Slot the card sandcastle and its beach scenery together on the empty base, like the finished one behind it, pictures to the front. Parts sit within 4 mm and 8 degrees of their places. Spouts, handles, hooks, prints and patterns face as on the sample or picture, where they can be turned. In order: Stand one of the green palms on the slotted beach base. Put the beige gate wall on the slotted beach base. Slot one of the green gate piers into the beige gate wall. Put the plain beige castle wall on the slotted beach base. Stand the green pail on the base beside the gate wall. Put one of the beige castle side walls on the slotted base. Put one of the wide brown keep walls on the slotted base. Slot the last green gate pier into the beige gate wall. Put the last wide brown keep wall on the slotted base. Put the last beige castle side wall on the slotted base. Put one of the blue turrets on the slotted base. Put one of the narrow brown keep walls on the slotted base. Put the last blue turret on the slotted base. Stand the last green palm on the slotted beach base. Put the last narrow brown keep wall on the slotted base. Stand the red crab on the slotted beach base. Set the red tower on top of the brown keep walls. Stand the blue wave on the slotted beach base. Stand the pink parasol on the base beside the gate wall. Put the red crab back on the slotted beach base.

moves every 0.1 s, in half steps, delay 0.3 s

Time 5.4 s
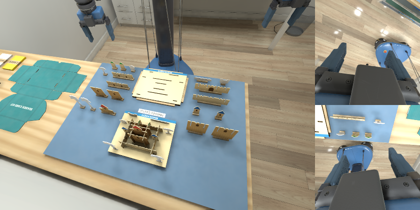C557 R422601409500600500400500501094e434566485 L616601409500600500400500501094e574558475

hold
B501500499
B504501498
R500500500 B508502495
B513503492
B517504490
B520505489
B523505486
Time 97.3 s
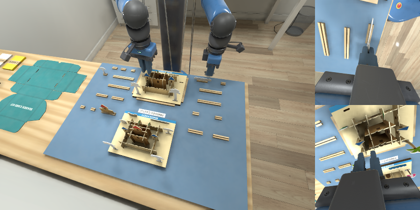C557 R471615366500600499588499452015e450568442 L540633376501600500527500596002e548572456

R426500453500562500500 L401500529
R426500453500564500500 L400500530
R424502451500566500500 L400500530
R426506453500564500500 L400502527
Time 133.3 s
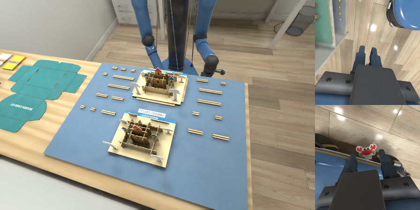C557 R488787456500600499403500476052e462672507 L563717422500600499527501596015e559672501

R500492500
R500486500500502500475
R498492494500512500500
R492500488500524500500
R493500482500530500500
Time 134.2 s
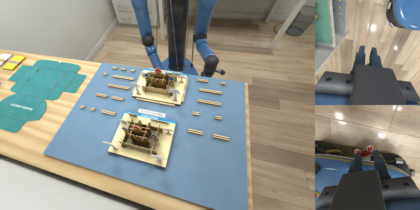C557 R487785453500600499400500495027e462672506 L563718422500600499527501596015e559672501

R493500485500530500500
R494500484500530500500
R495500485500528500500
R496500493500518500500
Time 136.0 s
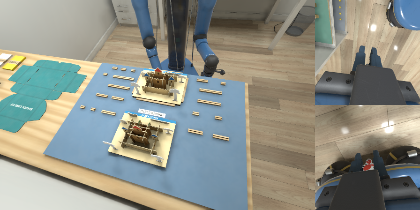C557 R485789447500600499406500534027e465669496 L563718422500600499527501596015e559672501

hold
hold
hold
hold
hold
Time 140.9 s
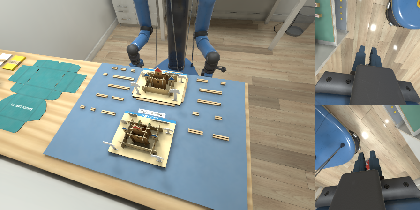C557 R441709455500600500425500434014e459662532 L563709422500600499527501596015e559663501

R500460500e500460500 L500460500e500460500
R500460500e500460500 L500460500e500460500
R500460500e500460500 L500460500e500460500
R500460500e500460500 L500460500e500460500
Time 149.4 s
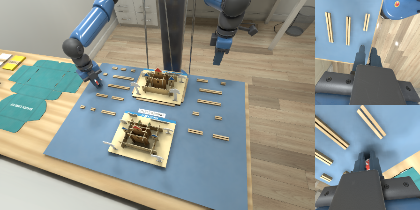C557 R404646377500600500425500434014e434569449 L550618377500600499527501596015e546572456

hold
hold
R501502502500500500513
hold
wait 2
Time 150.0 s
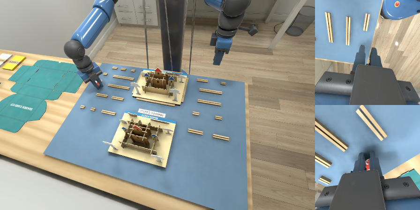C557 R404647377500600500425500434013e434569449 L550618377500600499527501596015e546572456

hold
hold
hold
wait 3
R501496502
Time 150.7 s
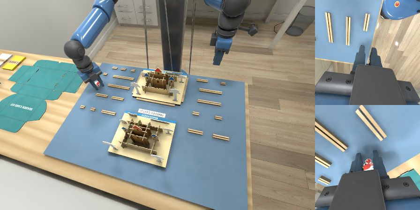C557 R404647377500600500425500434026e434569449 L550618376500600499527501596015e546572456

R503486503
R497482503500494500528
R492490506500480500500
R491496511500472500500
R489498512500470500500
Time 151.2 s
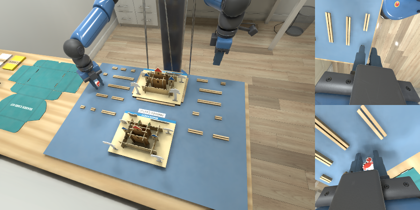C557 R404646377500600500426500433026e434569450 L550618376500600499527501596015e546572456

R488498513500470500500
R488498513500470500500
R489498512500470500500
R489498512500470500500
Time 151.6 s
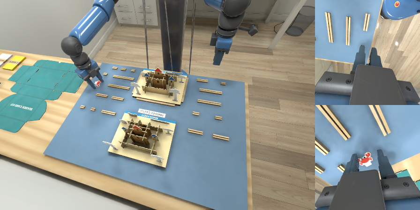C557 R402645380500600500443500418054e434570452 L550618376500600499527501596015e546572456

R489498512500470500500
R488498510500470500500
R491498508500478500500
R497500505500490500500
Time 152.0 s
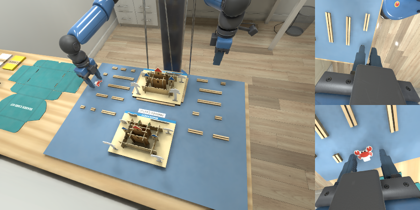C557 R399644383500600500464500407054e434570453 L550618376500600499527501596015e546572456

hold
hold
hold
R500506503
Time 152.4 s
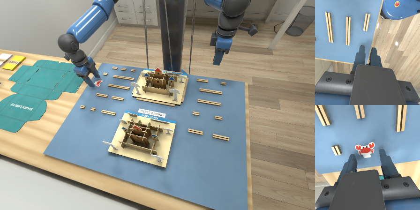C557 R398644384501600500474500403054e434570454 L550618376500600499527501596015e546572456

R498514504
R500514503
R500510500
R500508500
hold
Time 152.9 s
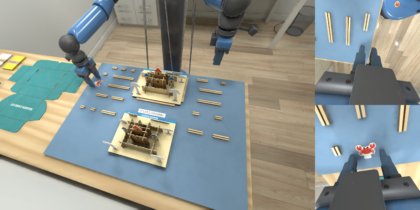C557 R398646384501600500474500403054e434570454 L550618376500600499527501596015e546572456

R500502500
R500502500500500500460
R500502500500500500460
R500502500500500500460
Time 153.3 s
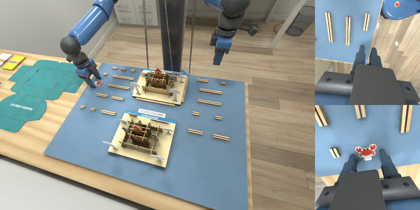C557 R398647384500600500474500403055e433570453 L551618377500600499527501596015e546572456

hold
R500502500500500500460
R500502500500500500461
hold
hold
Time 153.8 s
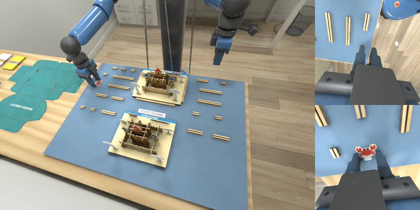C557 R398647384500600500474500403038e433570453 L551618377500600499527501596015e546572456

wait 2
R500494500
R501482502
R514456504
R528434505
R534424506
R535422507 L496500501500498503505
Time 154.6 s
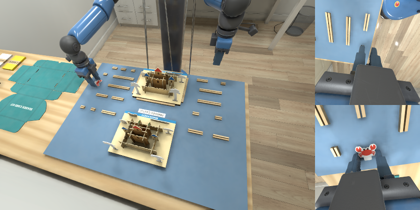C557 R398644384500600500474500403038e435571455 L550618376500600499527501596015e546572456

R533422508 L464496504500490513500
R532428507499500498500 L431494509502482524500
R531452497486496493500 L418492509503478529500
R532480491474490488500 L416490509505478530500
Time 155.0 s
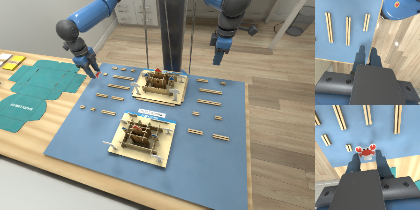C557 R406627386500600500474499403038e438572460 L549617377498600499525501597015e547572456

R531492490468488488500 L416490509505478530500
R531490490467488489500 L417490510503478531500
R531490490466490487500 L417490508503478531500
R531490490466490487500 L419490506503478531500
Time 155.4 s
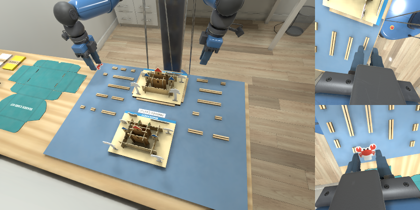C557 R413619385506599487478488403038e441573467 L531616378477597500509502600020e548572457

R531490490467488489500 L417490508503476531500
R531490490467488489500 L417488508503476531500
R532488491466488487500 L417486505503478531500
R532488491466488487500 L419488506503478531500
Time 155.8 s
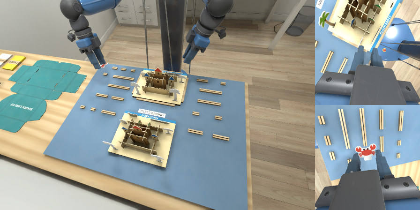C557 R419617383515593466484468407038e444573475 L515614380458591497494500600020e549571460

R532488491468490488500 L419488506503478531500
R530488493468490488500 L419488506503478531500
R530486493467488489500 L420488505503476531500
R530486493467488489500 L420486505503476531500
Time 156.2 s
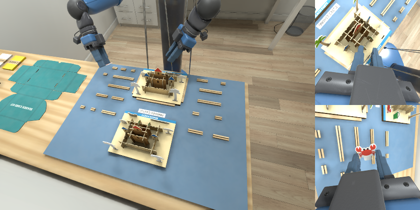C557 R427614381529577443488444418038e450572484 L494611381438577489475493597020e554570465

R532486494467488486500 L422486504503478531500
R532486494467488486500 L422486504503478531500
R532486494467488489500 L422486504503476531500
R527486495470490489500 L423486505502476530500
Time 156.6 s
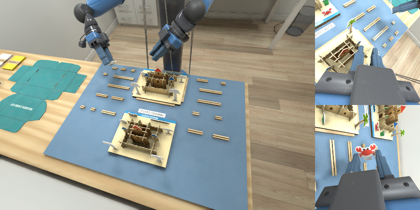C557 R434611379541558429489426433038e453571488 L476608382424562479461484591020e559569465

R517490499481494493500 L424486504502478530500
L429486503503480529500
L456492504503488519500
L486496502
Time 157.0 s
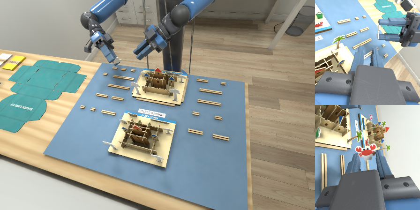C557 R439609378551538422487415450038e454571488 L461606383418546468452473583020e563570461

L499498498498498501500
hold
hold
L487502498
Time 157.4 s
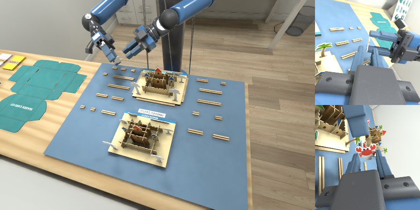C557 R440608378552535422486413452038e454571488 L451604383415535460448465578020e563570456

L475506492500502500500
L471510488
L470512486499500498492
L474510488
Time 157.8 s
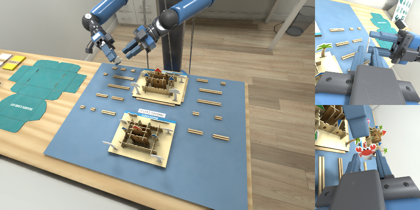C557 R440608378552535422486413452038e454571488 L450604383415535460448465578020e561571454

L482506491
L490504495
L496502498
hold
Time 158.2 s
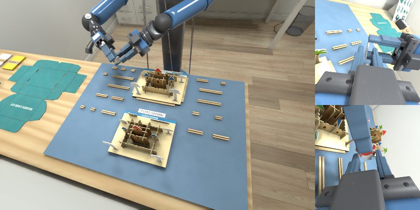C557 R440608378552535422486413452038e454571488 L444607380415535460448466578019e556572450

L500500500
hold
hold
L500500500500500500488
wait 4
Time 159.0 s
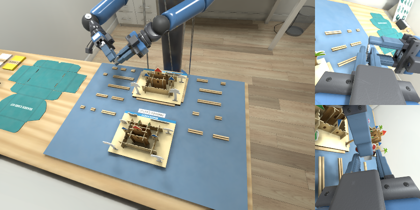C557 R440608378552535422486413452038e454571488 L443607380415535460448466579012e555572450

hold
hold
hold
R500500500500500500516
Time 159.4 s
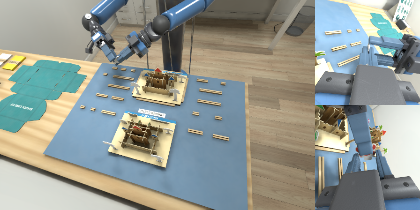C557 R440608378552535422486413452038e454571488 L443607379415535460448466578002e555572450

hold
hold
hold
hold
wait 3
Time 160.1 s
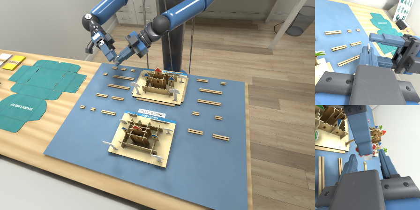C557 R440608378552535422486413452054e454571488 L443607380415535460448466579002e555572450

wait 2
R498498504
R495496510
R495496510 L505496503
L518492509
R496502501508502504500 L531486515
R488508502522506507500 L544480521
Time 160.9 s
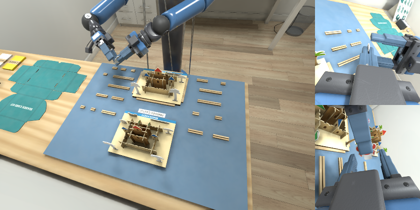C557 R440608379552535422486413452054e455571489 L443607380415535460448466579002e556572450

R484514503530510511500 L542488522500506494500
R481514503532512512500 L528506518499514483500
R479514503533512511500 L518518511496520474500
R479514503533512511500 L513520510497522469500
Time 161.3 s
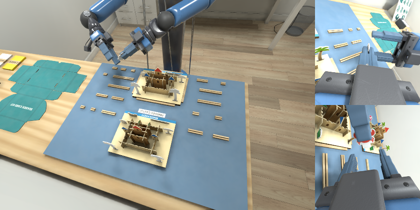C557 R437609380548545425488419443054e455570489 L450604383416536461449466579002e563570456

R481514503533512511500 L513520510497522469500
R483514504534512513500 L516522510498522470500
R481514506533512514500 L518520511497522471500
R482512507532512512500 L519518510495522470500
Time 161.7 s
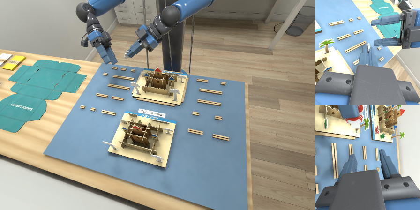C557 R434612380537564433489432428054e453571488 L454607386418550471455476586002e561571456

R482510507533512511500 L519520510497522469500
R482512507533510511500 L516520510498522470500
R481512506533510511500 L516518510497522471500
R481510506533512511500 L518520509497522471500
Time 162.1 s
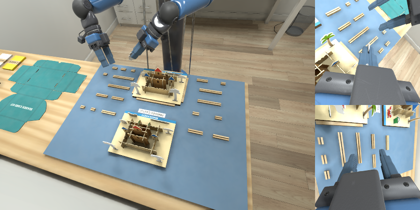C557 R429615382523584451486453413054e447572482 L459612389429569484467489594002e557572453

R482510507533512511500 L519518507498522470500
R482510510534512513500 L521518509497522469500
R481508508534510513500 L522518510495522470500
R482508507532510512500 L521518509497522471500
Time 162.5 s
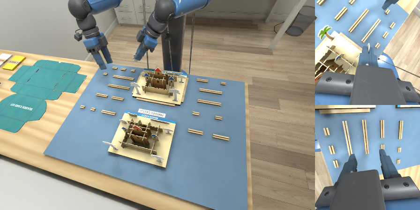C557 R425618383512596473481476405054e443573473 L463617391445583493482497598002e553572449

R487506506523510509500 L521516509498522470500
R494502502511504504500 L521516509498522470500
L521516509495522470500
R500498503500500500500 L521514509495522470500
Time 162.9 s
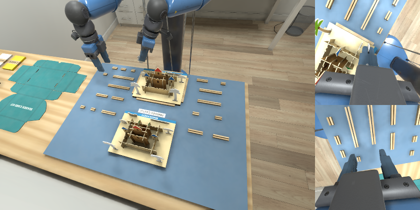C557 R421620385502600495475495403054e441572464 L467620392462592498497501600002e550573446

L522514507498522470500
L521514506498522470500
L517524504497518479500
L507542502499508490500
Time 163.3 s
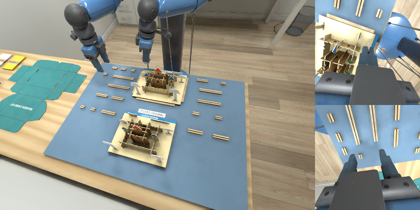C557 R420620385500600500473500404054e440572462 L472624394487599500517502599002e543573441

L501548502
L500542500
L500530500498500501500
L500516500
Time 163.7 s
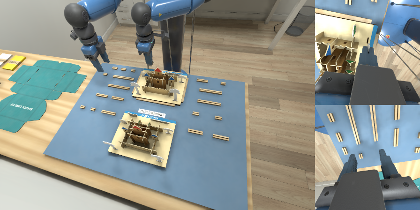C557 R420620385500600500473500404054e441572462 L475631395500600500527500596002e541572440

L500508500
hold
hold
hold
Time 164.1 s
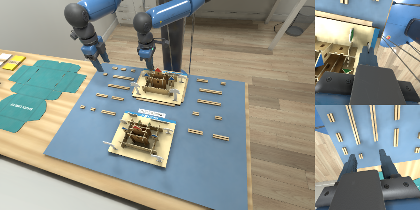C557 R420620385500600499473500404054e441572462 L475637395500600499527501596002e541572440

L501504502
L501506502
L501504502
hold
hold
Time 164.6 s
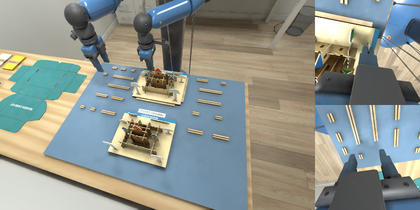C557 R420620385500600499473500404054e441572462 L475638395500600499527501596002e541572440

L500504500
L500508500
L500510500
L500508500
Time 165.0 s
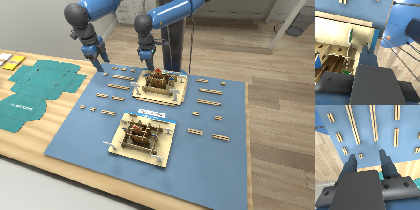C557 R420620385500600499473500404054e441572462 L475639395500600499527501596002e541572440

hold
hold
hold
L500506500
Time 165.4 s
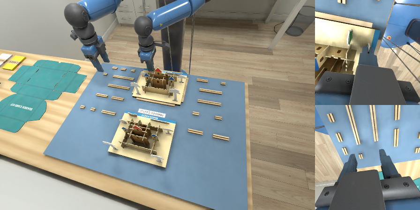C557 R420620385500600499473500404054e441572462 L475640395500600499527501596002e541572440

L500510500
L500510500
L500510500
hold
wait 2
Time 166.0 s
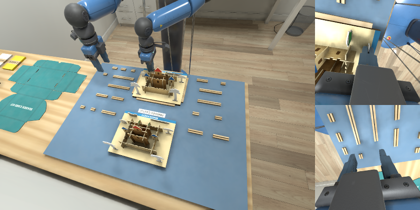C557 R420620385500600499473500404054e441572462 L475642395500600499527501596002e541572439

L500504500
L500502500500500500510
hold
hold
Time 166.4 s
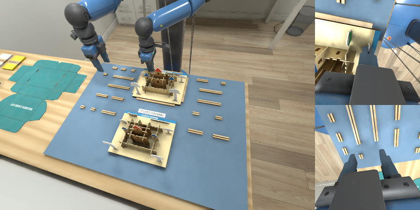C557 R421620385500600499473499404054e441572462 L475642395500600499527501596002e541572439

hold
hold
hold
L500498500
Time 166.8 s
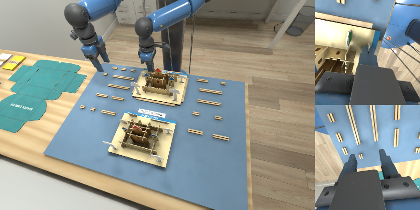C557 R420620385500600499473500404054e440572462 L475642395500600499527501596006e541572440

hold
L501496502
L500482500
L500464500
L507436502
